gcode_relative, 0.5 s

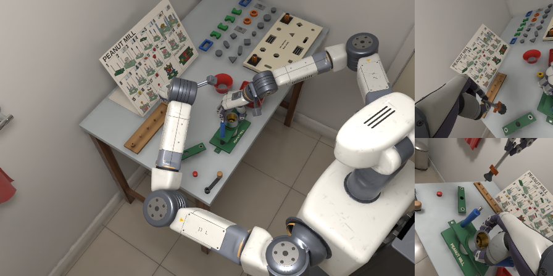R 562 -142 112, 0 0 -100, 80 59 0, 46, tips 15 15 124, 24 76 126, 7 77 126, -10 43 56, -22 42 51. L 655 29 273, 0 0 -100, -94 33 0, 0, tips 15 -37 124, 16 -55 125, 7 -45 63, -10 -43 56, -22 -42 51. Base. Camera 45 480 1268, 38 -36 -85, -71 -70 -2

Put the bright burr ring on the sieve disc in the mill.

T1 G91 G1 X1.6 Y1.4 Z-9.1 A0.0 B0.0 C0.0 S30.7
